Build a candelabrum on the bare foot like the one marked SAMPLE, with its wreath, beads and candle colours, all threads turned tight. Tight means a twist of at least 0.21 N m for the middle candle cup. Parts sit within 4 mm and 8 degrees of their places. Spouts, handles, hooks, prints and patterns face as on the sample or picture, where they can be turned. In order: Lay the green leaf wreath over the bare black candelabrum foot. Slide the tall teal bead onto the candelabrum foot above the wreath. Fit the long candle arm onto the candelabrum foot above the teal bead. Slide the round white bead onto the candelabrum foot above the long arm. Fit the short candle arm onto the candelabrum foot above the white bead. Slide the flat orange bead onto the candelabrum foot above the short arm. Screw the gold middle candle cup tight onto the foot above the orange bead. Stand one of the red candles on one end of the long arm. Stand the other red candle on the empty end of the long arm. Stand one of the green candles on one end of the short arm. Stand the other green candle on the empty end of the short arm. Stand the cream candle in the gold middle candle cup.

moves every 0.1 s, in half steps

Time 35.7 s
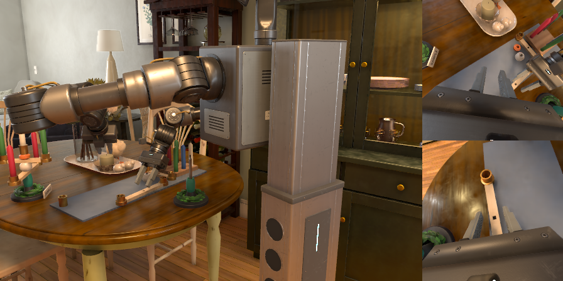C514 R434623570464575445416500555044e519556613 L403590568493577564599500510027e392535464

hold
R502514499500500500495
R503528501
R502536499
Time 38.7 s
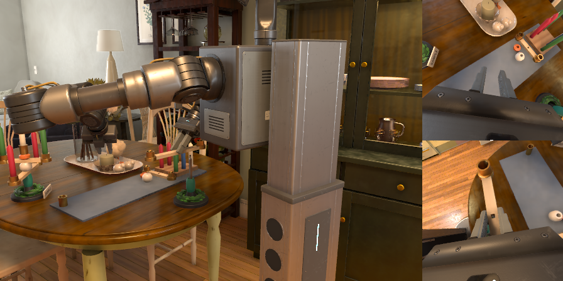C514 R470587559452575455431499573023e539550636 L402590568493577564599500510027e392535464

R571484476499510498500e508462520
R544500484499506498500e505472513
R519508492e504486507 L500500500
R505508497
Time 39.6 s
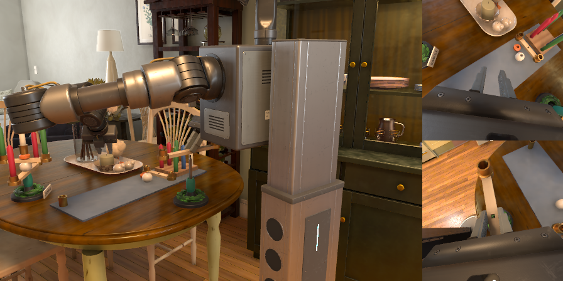C514 R480586556450576458435500576023e541545639 L403590568493577564599500510027e392535464

R499524503
R501522502
R500524500
R500526500
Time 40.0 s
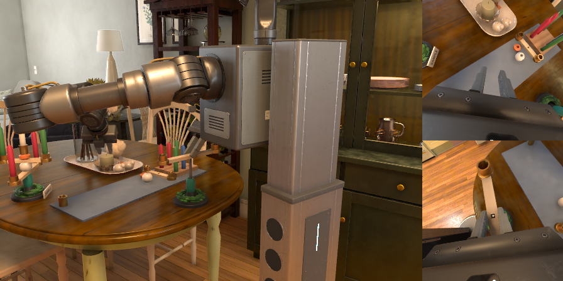C514 R480591556450576458435500576023e542550638 L403590568493577564599500510027e392535464

R500540500
R502554499
R502566499
R500568500
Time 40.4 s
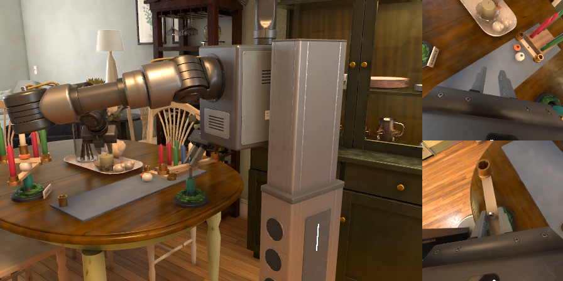C514 R479600556450576458435500576023e547559636 L402590568493577564599500510027e392535464

R501560502
R501544502
R502522499501500502500
hold
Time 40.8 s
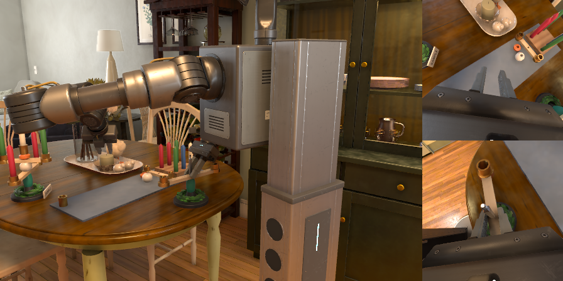C514 R479610556450575458435500576023e551567634 L403590568493577564599500510027e392535464

hold
R500502500
hold
hold
R500500500
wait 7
R500500500500500500534
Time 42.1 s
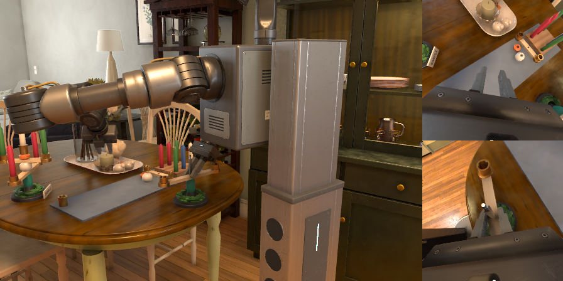C514 R479610556450575458435499576023e551567634 L403590568493577564599500510027e392535464

hold
hold
hold
hold
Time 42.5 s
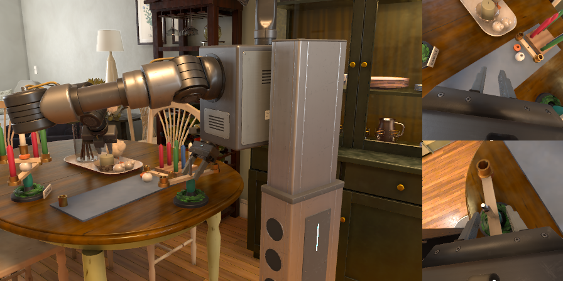C514 R479610556450576458435499576057e551567634 L403590568493577564599500510027e392535464

hold
R504498503
R515490512
R529482530500502500500
R536470556500508500500
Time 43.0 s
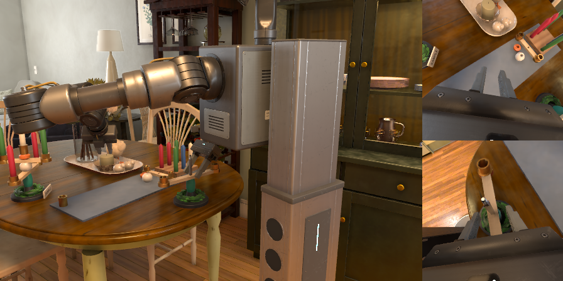C514 R482608558449575458436499577057e554566636 L402590568493577564599500510027e392535464

R528464576500516500500
R502470585500526500500
R471482583500536500500
R450490578500540500500
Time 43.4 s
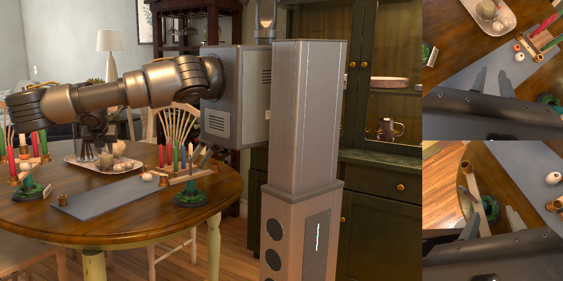C514 R483602574444575467448499586057e562560643 L403590568493577564599500510027e392535464

R442492575500540500500
R440492570500540500500
R440496563500540500500
R437496556500540500500
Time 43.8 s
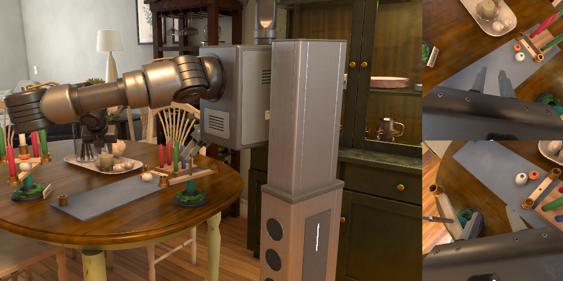C514 R472601587437576482473500596057e559557643 L403590568493577564599500510027e392535464

R433498553500542500500
R430500548501542502500
R431506545501540502500
R429514542500540500500
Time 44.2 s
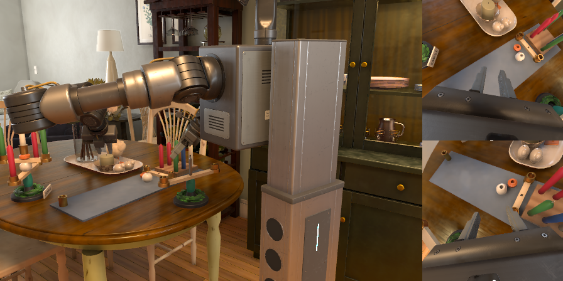C514 R459601597434575500500500600057e550556639 L402590568493577564599500510027e392535464

R426522536500540500500
R423534529502540499500
R420544524502540499500
R419550518500540500500
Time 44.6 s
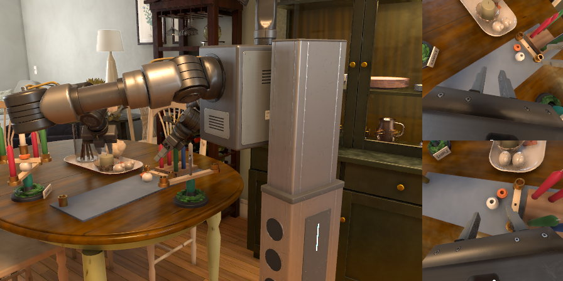C514 R444607603437576517527500596057e538558631 L403590568493577564599500510027e392535464

R424554515501538502500
R440550511501528502500
R461542507501518502500
R481528503501510502500
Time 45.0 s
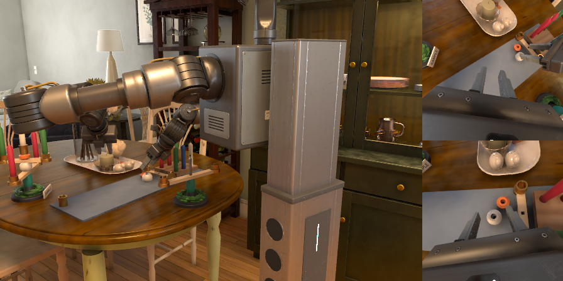C514 R432617606442576529545500589057e528560621 L402590568493577564599500510027e392535464

R495518498
R502508499500500500500
hold
R500500500
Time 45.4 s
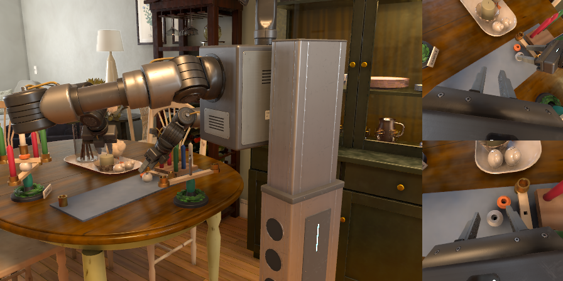C514 R431619606442575531547500588057e527561620 L403590568493577564599500510027e392535464

hold
hold
R502512499
R502532499
R502548499502500499500
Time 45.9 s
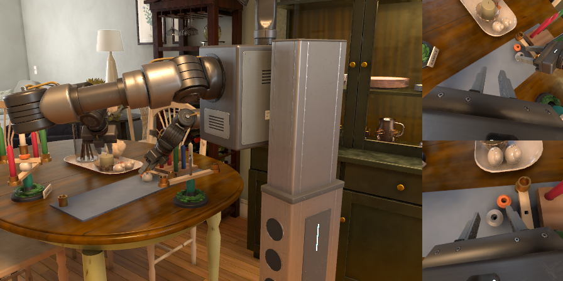C514 R431621606442575531547500588057e528562619 L403590568493577564599500510027e392535464

R502550499
R502538499
hold
R500504500
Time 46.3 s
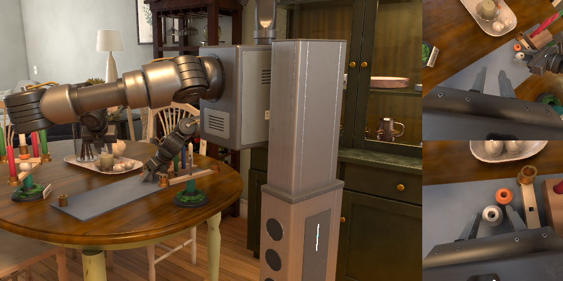C514 R431629606442575531547499588057e528564618 L402590568493577564599500510027e392535464

hold
hold
R500500500500500500474
hold
hold
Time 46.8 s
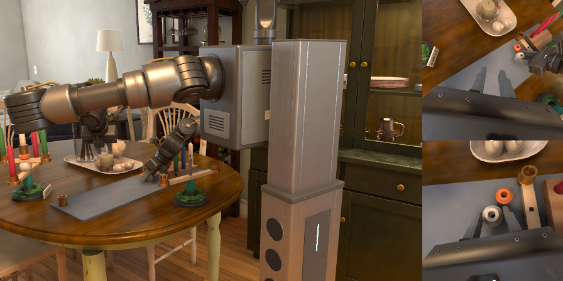C514 R431629606442575531547499588041e527564618 L403590568493577564599500510027e392535464

hold
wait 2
R502494499
R504474498500498500500
R509452491500494500500
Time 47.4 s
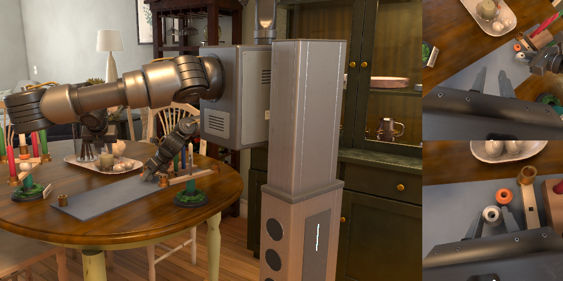C514 R431627606442575531546499589040e528563618 L402590568493577564599500510027e392535464

R527432470500482500500
R547426451500470500500
R562424438500462500500
R568428431499458498500
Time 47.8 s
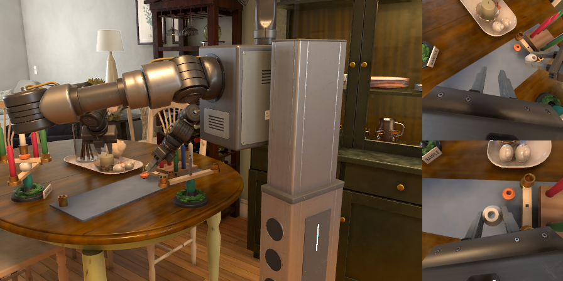C514 R439614598437575521531499595040e533561625 L403590568493577564599500510027e392535464

R568432428499456498500
R568434428499456498500
R570434427499456498500
R570434427499456498500e504452529
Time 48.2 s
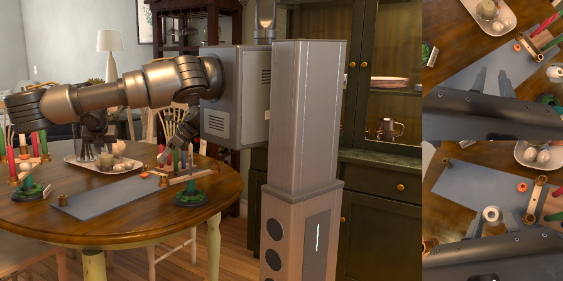C514 R452601584434575502503500600040e536556631 L402590568493577564599500510027e392535464

R572434426500454500500e502430533
R573434428500454500500e499416532
R575434427499454498500e496400531
R575436427499456498500
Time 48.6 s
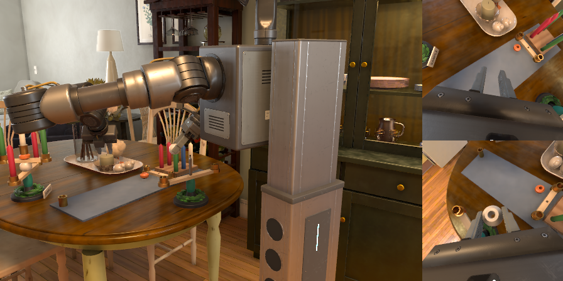C514 R465588570436575483474499596040e536541637 L403590568493577564599500510027e392535464

R573444428499456498500
R568460431499458498500
R550496449499468498500
R532526470499480498500
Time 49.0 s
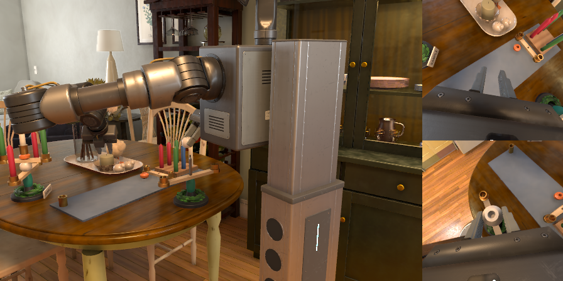C514 R478580558443575468450499586040e535534638 L403590568493577564599500510027e392535464

R513532486
R504520495
hold
hold
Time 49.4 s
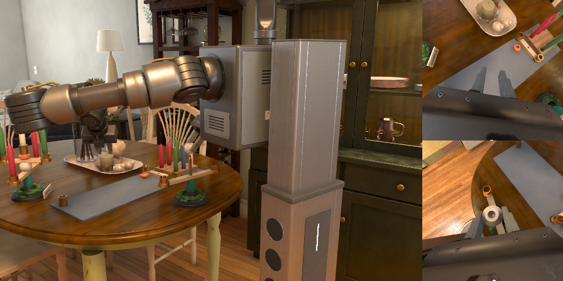C514 R480585556445576465447500585040e537539638 L403590568493577564599500510027e392535464

hold
R501502502
R499510503
R498522501501500502500
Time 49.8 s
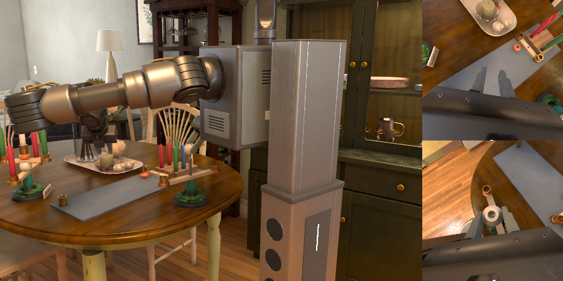C514 R479586556445576465447500585040e537540638 L403590568493577564599500510027e392535464

R498530501
R500534500
R501542502
R500552500
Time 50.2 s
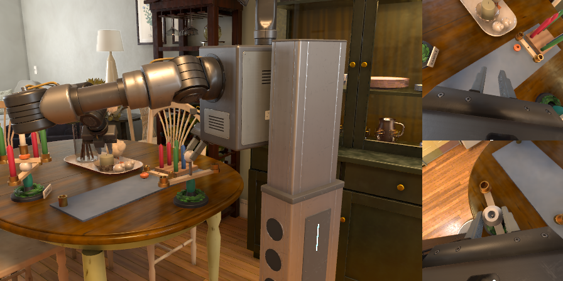C514 R479594556444575465447499585040e540548637 L403590568493577564599500510027e392535464

R500560500
R500560500
R501550502
R503536501
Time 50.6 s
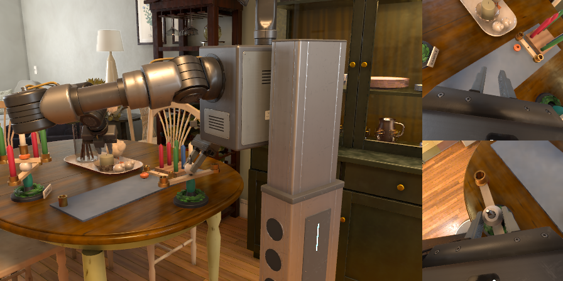C514 R479604557444575465447499585040e546560635 L403590568493577564599500510027e392535464

R502518499
hold
R500500500
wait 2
R500500500500500500513 L500500500500500500506
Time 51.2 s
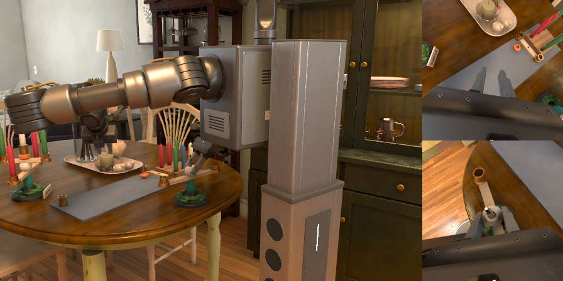C514 R479606556444575465447499585040e547562635 L403590568493577564599500510027e392535464

hold
hold
R500500500
hold
hold
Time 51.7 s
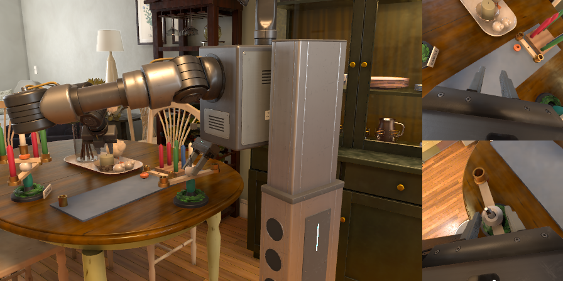C514 R479606556444575465447499585053e547562635 L402590568493577564599500510033e392535464

R507490505 L506504508497496499500
R518474513 L517512523494490497500
R533462537500504500500 L530524545490482494500
R542462568500510500500 L543534565484474490500
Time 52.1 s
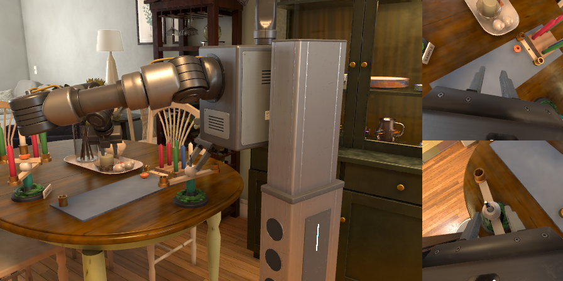C514 R483601561443575466448499585053e549558638 L406593574491580560598498518033e391538472

R543476599500518500500 L554540578478468489500
R536494617499522498500 L560542584478464489500e507500681
R531508624499526498500 L560544584478464489500e517468679
R526514627499528498500 L559544582478464489500e532452677
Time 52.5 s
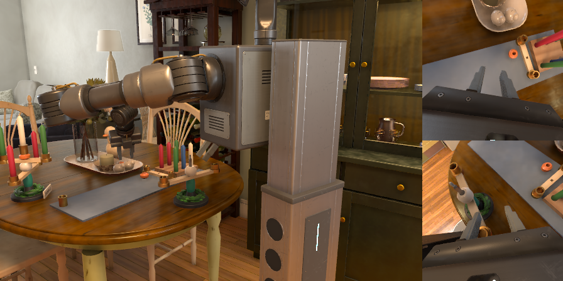C514 R490600583440576475462500592053e568554647 L417602590486588545591494541033e392539505

R525516625499528498500e613492522 L558542580477464487500e546448670
R526520622501526497500e605492515 L560544579477464487500e560450663
R523520610502524499500e587494506 L560542579477464487500e575452652
R519518587502520499500 L561542581477464487500e589460645
